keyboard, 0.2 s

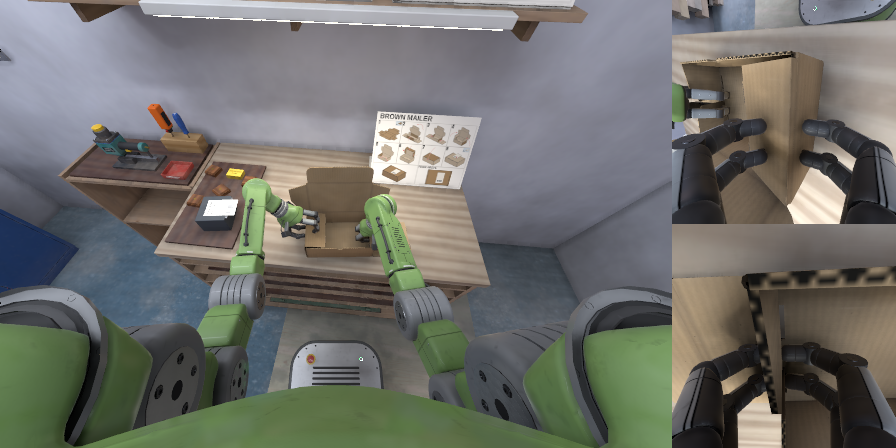R 135 776 455, -1 98 18, -100 0 -1, 0, tips 19 -10 126, 18 4 126, -18 6 131, -18 -8 131. L -89 712 447, 56 83 1, -83 56 -1, 34, tips 19 25 131, 18 -25 130, -18 -25 131, -18 25 130. Base. Head 0 57. Camera 776, 1 83 56, 100 -1 0

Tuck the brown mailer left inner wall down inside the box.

L> d1 j2 x1 ring 0 1 1
